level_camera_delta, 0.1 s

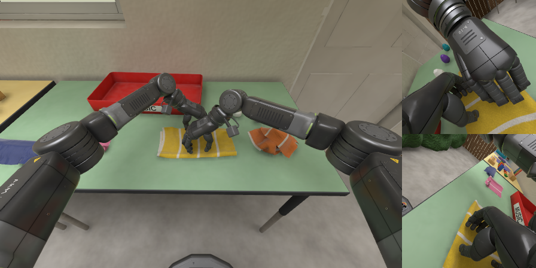R -9 481 364, -1 100 -5, -100 -1 -5, 41, tips 15 18 125, 21 75 126, 4 75 126, -13 75 122, -27 78 110. L -19 481 462, 2 100 -5, -100 2 -7, 42, tips 15 -19 125, 21 -75 125, 4 -75 125, -13 -76 122, -27 -78 110. Base. Head 0 40. Camera 512, 0 74 68, 100 0 0

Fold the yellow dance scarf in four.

R500509500500500500501t500500500i500500500m500500500r500500500l500500500 L500509500500500500500t500499500i500500500m500500500r501500500l500501500
